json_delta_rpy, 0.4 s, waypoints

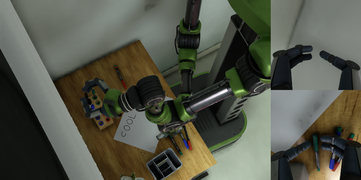R 338 154 3, 0 0 -100, -99 -10 0, 23, tips 0 -20 130, 12 19 130, -12 19 131. L 659 70 708, 66 -70 -27, 64 71 -30, 17, tips 0 18 130, 12 -16 131, -12 -16 131. Base. Camera 680 572 1962, -14 -33 -93, -91 40 -1

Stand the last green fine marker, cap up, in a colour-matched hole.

{"right": {"position": {"x": 0.2, "y": 0.2, "z": 0.0}, "rotation": {"roll": 0.0, "pitch": -0.1, "yaw": 0.0}, "grip": 0.10, "thumb": {"thumb_x": 0.0, "thumb_y": 5.0, "thumb_z": 0.0}, "index": {"index_x": 0.0, "index_y": -5.0, "index_z": 0.0}, "middle": {"middle_x": 0.0, "middle_y": -5.0, "middle_z": 0.0}}, "left": {"position": {"x": 0.5, "y": 0.7, "z": -0.3}, "thumb": {"thumb_x": 0.0, "thumb_y": 0.3, "thumb_z": 0.0}, "index": {"index_x": 0.0, "index_y": 0.4, "index_z": 0.0}, "middle": {"middle_x": 0.0, "middle_y": -0.1, "middle_z": -0.1}}}
